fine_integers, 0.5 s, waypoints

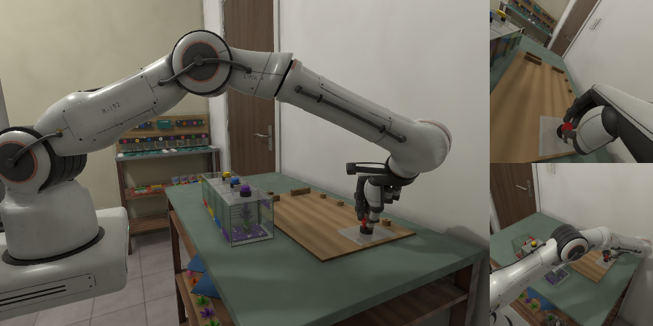R 780 -113 59, 10 20 -98, 49 85 22, 12, tips 22 50 176, 34 84 178, 9 82 177, -15 61 79, -31 59 72. Base. Camera 229 -618 353, 37 91 -19, 92 -38 -4
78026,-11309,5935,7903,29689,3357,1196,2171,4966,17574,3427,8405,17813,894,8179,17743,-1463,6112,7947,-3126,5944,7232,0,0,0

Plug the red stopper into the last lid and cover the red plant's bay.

78437,-10617,5701,7956,30393,88,0,2468,7946,16383,3036,6606,17131,838,6865,17131,-1497,6161,7907,-3063,5938,7242,0,6,-2
